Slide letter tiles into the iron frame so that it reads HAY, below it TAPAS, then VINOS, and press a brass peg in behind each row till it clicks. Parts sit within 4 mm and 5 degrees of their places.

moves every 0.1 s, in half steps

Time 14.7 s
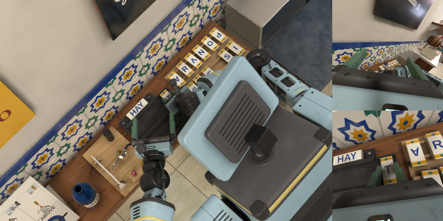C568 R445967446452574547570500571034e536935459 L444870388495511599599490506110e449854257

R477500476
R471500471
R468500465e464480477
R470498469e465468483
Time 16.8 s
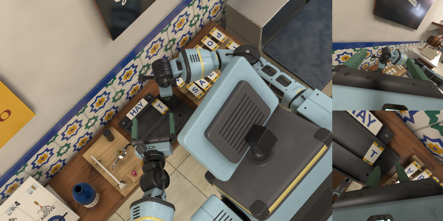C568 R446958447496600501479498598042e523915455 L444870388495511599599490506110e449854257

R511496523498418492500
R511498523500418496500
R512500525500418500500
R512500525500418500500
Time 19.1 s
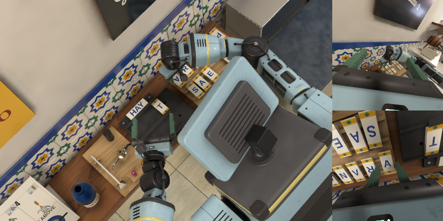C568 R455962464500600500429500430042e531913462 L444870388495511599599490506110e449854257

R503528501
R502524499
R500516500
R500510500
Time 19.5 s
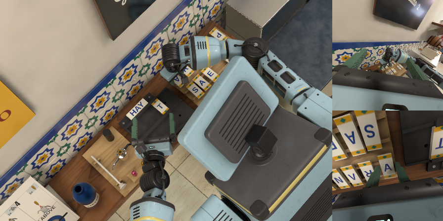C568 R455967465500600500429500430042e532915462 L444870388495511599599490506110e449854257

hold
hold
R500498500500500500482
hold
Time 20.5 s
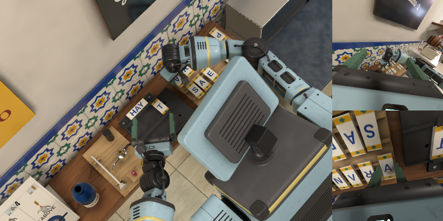C568 R455966464500600500429500430034e532915462 L444870388495511599599490506110e449854257

R500466496501528502500
R498472492501556502500
R497482490501572502500
R496492486501580502500
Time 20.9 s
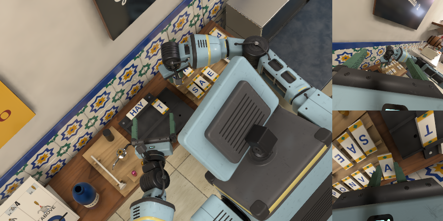C568 R455960463499600500409499459034e532913462 L444870388495511599599490506110e449854257

R496498486501582502500
R497498488501582502500
R497498488499582503500
R496500486499584503500e498514497
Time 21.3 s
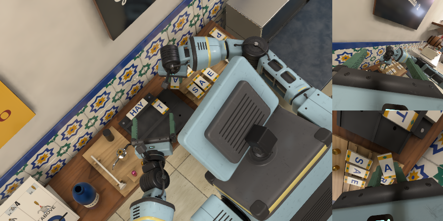C568 R454960460498600501402498519034e531914462 L444870388495511599599490506110e449854257

R497500488499584503500
R497500488499582503500
R496500486500582504500
R496500486499584503500
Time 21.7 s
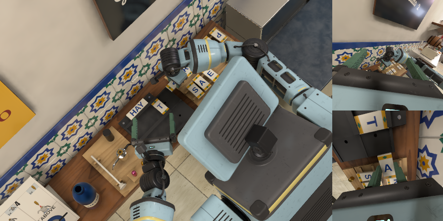C568 R453960457497600502431496573034e531916461 L444870388495511599599490506110e449854257

R497500488499584503500
R497502488499582503500
R496504486499582505500
R496502486499584505500
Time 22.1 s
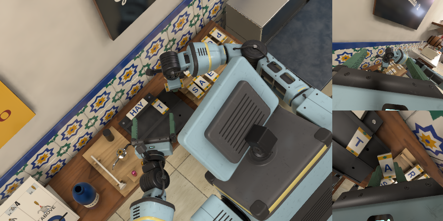C568 R452960455496600503487496599034e530918460 L444870388495511599599490506110e449854257

R497502488498582504500
R497504488498582504500
R497504488498580504500
R498504489499574505500
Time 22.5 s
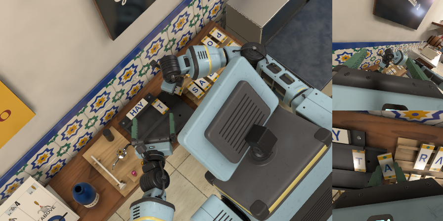C568 R452961452495600504546498589034e529920459 L444870388495511599599490506110e449854257

R498502492499556503500
R499502494499534503500
R498500497498516501500
hold
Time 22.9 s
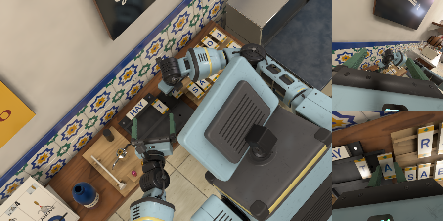C568 R451961451494600505570500571034e529922459 L444870388495511599599490506110e449854257

hold
hold
hold
R493506492501500502500
R486512485
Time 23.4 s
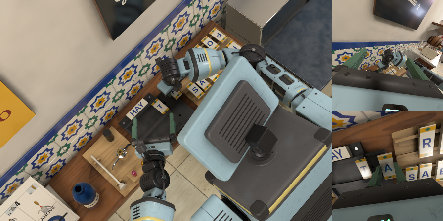C568 R450962450494600505570501571034e529922459 L444870388495511599599490506110e449854257

R480518477
R477522476503500501500
R485520483
R496516493
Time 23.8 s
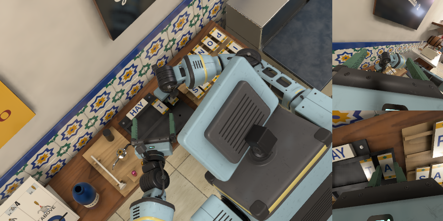C568 R447966446494600506570500571034e525923455 L444870388495511599599490506110e449854257

R502510499498498501500
R502506499496498498500
R502504499493500492500
R499504498491500489500
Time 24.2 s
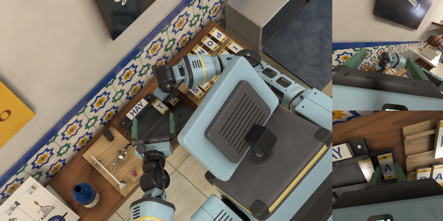C568 R447968446497600503570500572034e525924454 L444870388495511599599490506110e449854257

R495502496493500492500
R490500492496500498510
R485500486500500500508
R480500477
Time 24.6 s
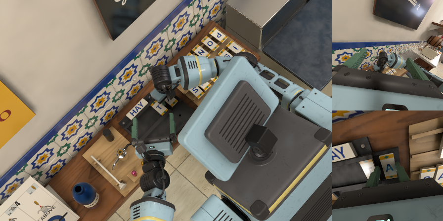C568 R445968443499600500570500572042e521923451 L444870388495511599599490506110e449854257

R472500468
R466500466
R468500470
R476500475
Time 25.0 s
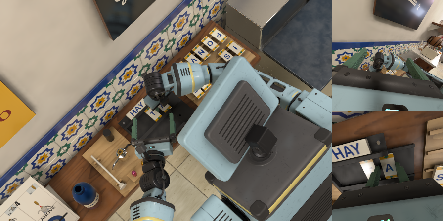C568 R438968436500600500570500572042e515921444 L444870388495511599599490506110e449854257

R486500485
hold
hold
R501484502
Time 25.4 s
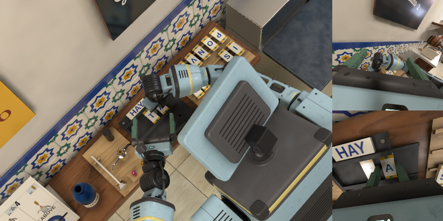C568 R437968435500600500570500572042e513921442 L444870388495511599599490506110e449854257

R506470506500496500500
R521466527500472500500
R538472549500446500500
R550482566500430500500
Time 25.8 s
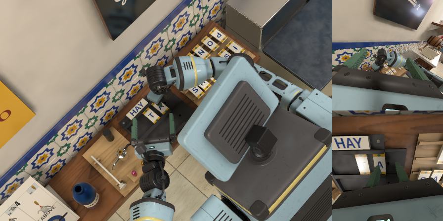C568 R443961442499600501548500588042e517918448 L444870388495511599599490506110e449854257

R556490572499420498500
R557496573499418498500e556504553
R556496572500418500500
R558498571499416498500
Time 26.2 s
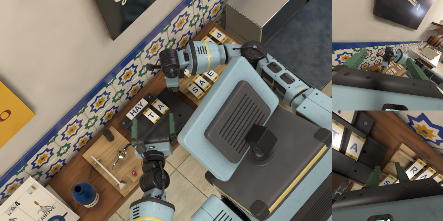C568 R455960458499600500489499599042e530918460 L444870388495511599599490506110e449854257

R557498573499416498500
R557498573500416500500
R556496572500416500500
R556496572499416498500
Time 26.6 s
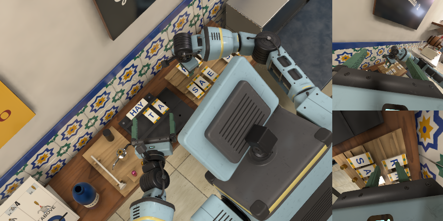C568 R468959473499600500432499573042e543917468 L444870388495511599599490506110e449854257

R556498572499416498500
R556500572500416500500
R556500572500416500500
R557500573500416500500
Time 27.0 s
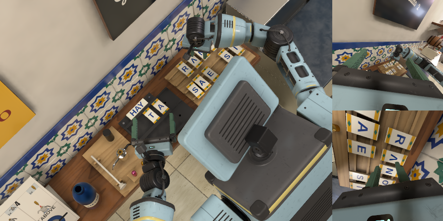C568 R480959489500600500402500520042e554915473 L444870388495511599599490506110e449854257

R557500573499416498500
R557500573499416498500
R556502572498418501500
R552502569498420501500
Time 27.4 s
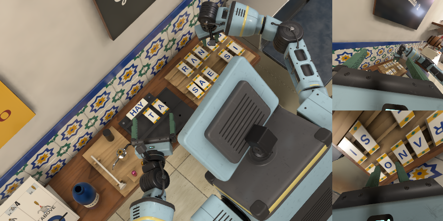C568 R493960504500600499409499459042e563914476 L444870388495511599599490506110e449854257

R549502564500426500500
R537500548500444500500
R524500530500464500500
R510500513502482499500
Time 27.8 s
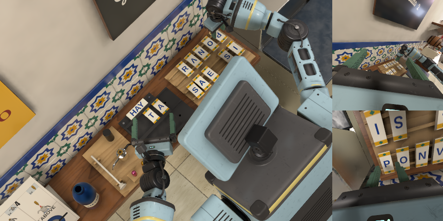C568 R500960513500600499430499429042e567913477 L444870388495511599599490506110e449854257

R503500505
hold
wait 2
R498512501
R498522501
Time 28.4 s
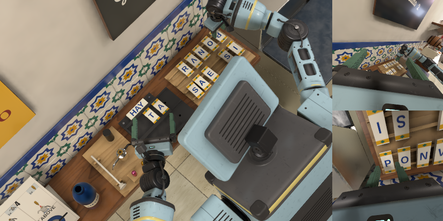C568 R500960514500600500430500429042e567913477 L444870388495511599599490506110e449854257

R498528501
R498526501501498502500
R499522498
R501516497
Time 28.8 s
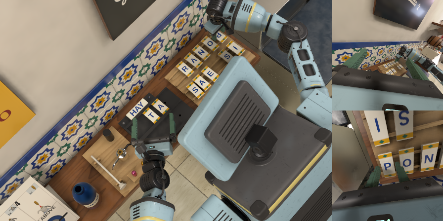C568 R500966514500600500431500428042e567915477 L444870388495511599599490506110e449854257

R500508500
hold
hold
R500500500500500500482
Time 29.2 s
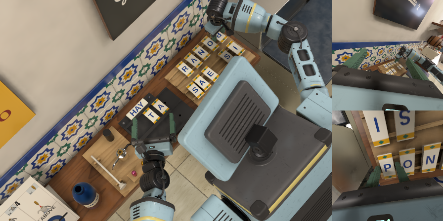C568 R500967514500600500431500428042e567916477 L444870388495511599599490506110e449854257

hold
hold
hold
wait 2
R500486500
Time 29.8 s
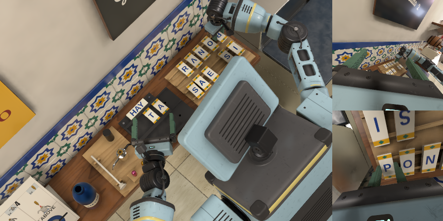C568 R500967514500600500431500428034e568916477 L444870388495511599599490506110e449854257

R498472497500506500500
R483466480500530500500
R470472460500556500500
R461484446501572502500
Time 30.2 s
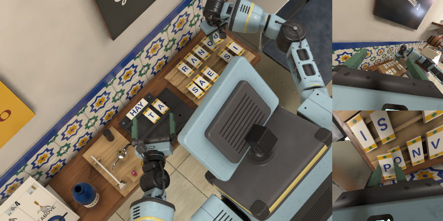C568 R496961508499600501413500451034e566914477 L444870388495511599599490506110e449854257

R458494444501580502500
R457498442501582502500
R457498442499584503500
R458498441499584503500
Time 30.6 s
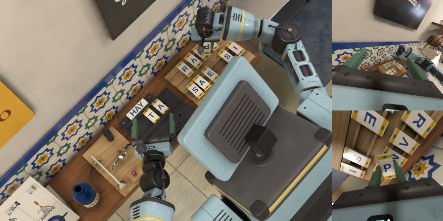C568 R486960496498600501401498510034e561915475 L444870388495511599599490506110e449854257

R458498441499584503500
R457498442499584503500
R456500440499584503500
R456500440500584504500
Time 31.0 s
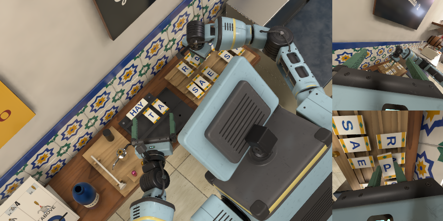C568 R476960483497600502425496566034e554917473 L444870388495511599599490506110e449854257

R457502442500584504500
R457502442499584503500
R457502442498582504500
R457500442499584505500
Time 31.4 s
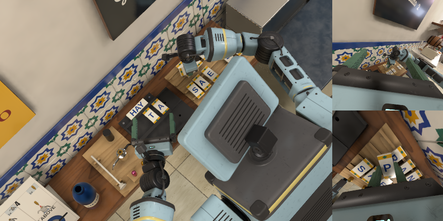C568 R467960470496600503478496598034e545919469 L444870388495511599599490506110e449854257

R458502441499584505500
R457502442498584504500
R457504442498582504500
R458504444499580505500
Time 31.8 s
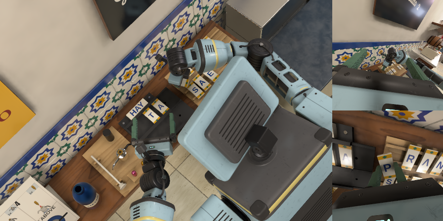C568 R457961458495600504539498592034e536921464 L444870388495511599599490506110e449854257

R463504448499574505500
R473502462498556504500
R483500475499536503500
R492500491499518503500
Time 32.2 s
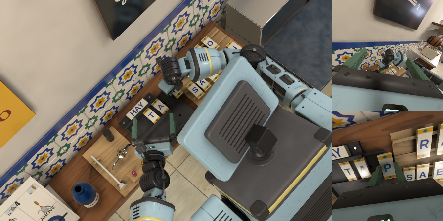C568 R452961451494600505570500572034e529923459 L444870388495511599599490506110e449854257

R496500498500506500500
hold
hold
hold
R493506492
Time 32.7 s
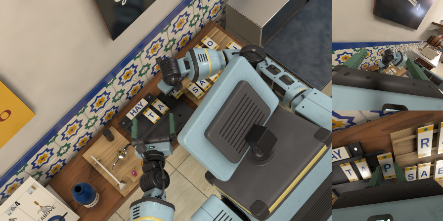C568 R451961451494600505571500571034e529923458 L444870388495511599599490506110e449854257

R485512483
R479520475
R479522475
R486522485
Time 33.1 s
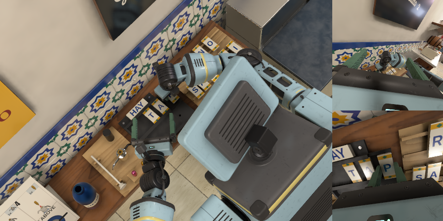C568 R447965446495600505570500571034e525924455 L444870388495511599599490506110e449854257

R494518494
R502510499
R503504498497498499500
R502504499493500492500
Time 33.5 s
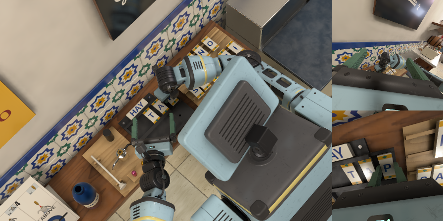C568 R447968445495600505570500571034e525925454 L444870388495511599599490506110e449854257

R500504500491500489500
R495502496493500492500
R490502492496500498510
R484500484500500500508
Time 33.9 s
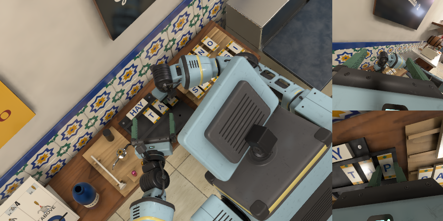C568 R446968445500600499570500571038e522924451 L444870388495511599599490506110e449854257

R479500475
R471500471
R466500466
R469498467
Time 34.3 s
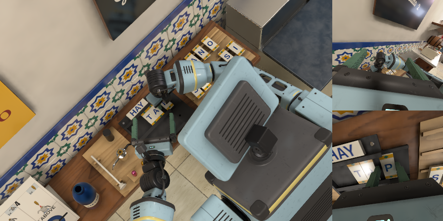C568 R440969439500600500570500571042e516923445 L444870388495511599599490506110e449854257

R476498475
R487498486
R495500496
hold
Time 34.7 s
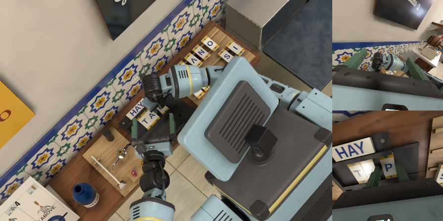C568 R437968435500600500570500571042e513922442 L444870388495511599599490506110e449854257

R500500500
R500498500
R501484502
R507470505
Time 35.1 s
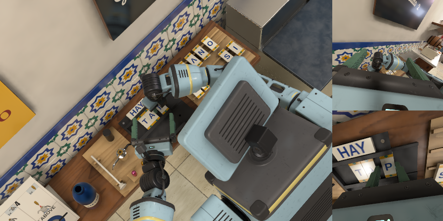C568 R437966435500600500570500571042e513921442 L444870388495511599599490506110e449854257

R530468520506500506500
R554476533512500512500
R575484544514502515500
R587490549517502518500
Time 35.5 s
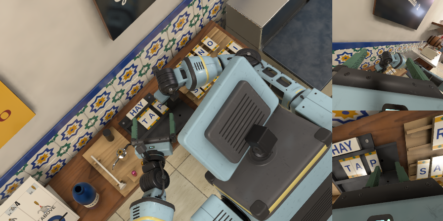C568 R450961443490599509571500571042e525922455 L444870388495511599599490506110e449854257

R593494552518502519500
R596494553518502519500
R594494554518502519500
R591494553518500519500
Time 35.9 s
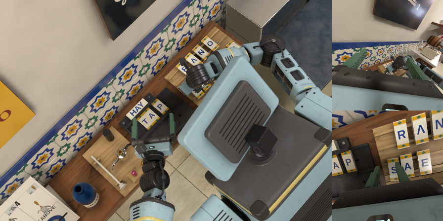C568 R470959454476594524571501570042e548926469 L444870388496511599599490506110e449854257

R579496544516500516500
R555496530511502510500
R529498518505500504500
R510498508503500501500
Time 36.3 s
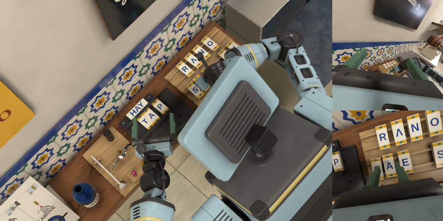C568 R480958459469590530571501570042e565926474 L444870388495511599599490506110e449854257

hold
hold
hold
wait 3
R491506493500500500471
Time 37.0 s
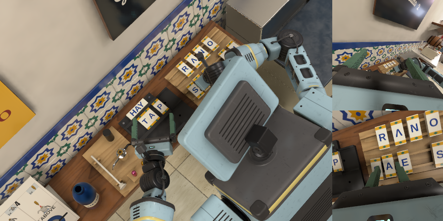C568 R480958459470590531572500570042e565926474 L444870388495511599599490506110e449854257

R482510485
R472514477
R467518475
R472520479503500501500
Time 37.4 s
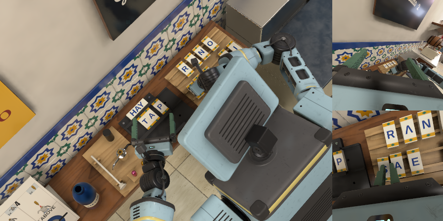C568 R474962455470590531572500570013e558928472 L444870388495511599599490506110e449854257

R480518486
R490514492
R495512496
R495506496
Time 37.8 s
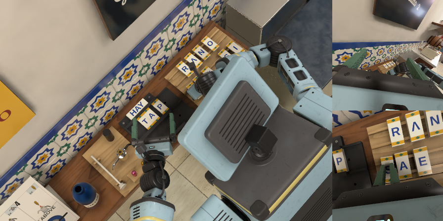C568 R472964453469590532572500570013e555930471 L444870388495511599599490506110e449854257

R494502494
R490504492
R490502492
R495492496
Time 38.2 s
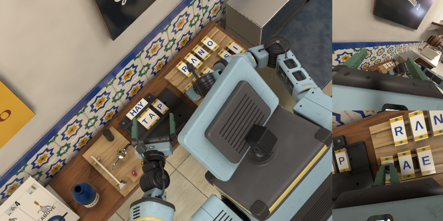C568 R470964451469590532572500570013e553930470 L444870388495511599599490506110e449854257

R501482502501498502500
R513480511507498508500
R523488516512500512529
R528494521513500514500
